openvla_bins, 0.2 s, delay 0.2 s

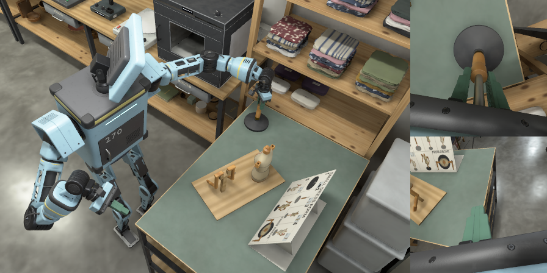R -306 286 1336, 75 57 32, -31 74 -60, 0. L 305 -174 1932, -3 62 78, -30 -75 59, 26. Base. Camera 1534, 3 -63 -78

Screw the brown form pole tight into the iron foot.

128 128 128 128 128 128 0 128 128 128 128 133 134 0 128 128 128
